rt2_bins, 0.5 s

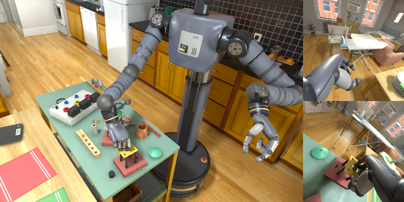R 609 -12 844, -1 2 -100, 25 97 2, 6, tips 18 31 107, 19 61 108, 6 45 64, -10 42 57, -22 41 51. L 498 461 1056, 72 -15 -68, -21 -98 0, 15, tips 15 -26 124, 15 -68 125, 6 -44 74, -10 -40 66, -22 -40 60. Base. Camera 1061 444 1547, -67 -47 -57, -60 80 6

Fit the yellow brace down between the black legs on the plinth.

0 128 128 129 128 128 128 217 127 117 131 126 140 132 128 129 127 128 128 127 128 128 128 128 128 128 128 128 128 216 128 128 128 128 128 128 128 128 128 128 128 128 128 128 128 128 128 128
